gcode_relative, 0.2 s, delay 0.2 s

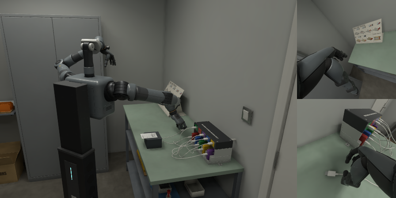R 605 -432 907, 33 -2 -94, -49 -86 -15, 12, tips 17 26 108, 26 66 109, 6 44 75, -13 40 67. L 522 208 1385, 0 0 -100, -100 0 0, 96, tips 17 13 122, 29 -106 123, 6 -107 125, -18 -107 121. Base. Camera -961 -962 1668, 84 45 -30, 47 -88 1

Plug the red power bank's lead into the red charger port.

T1 G91 G1 X0.8 Y1.1 Z-6.1 A0.3 B0.0 C0.5 S12.0
